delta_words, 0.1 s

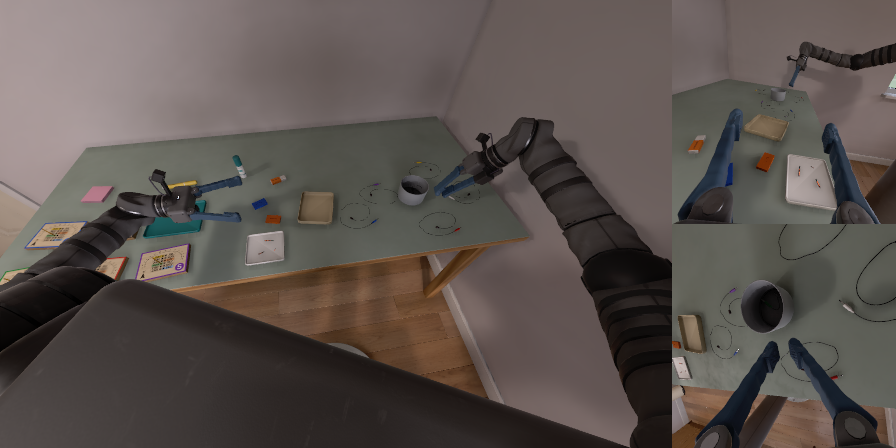R 346 534 511, -39 90 19, 92 38 10, 16. L -282 477 428, 97 7 21, 21 2 -98, 124. Camera 636, 0 82 58, 100 0 0

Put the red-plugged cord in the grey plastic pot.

R right 14 down 6 near 15 tipnear 8 cw 10 L right 0
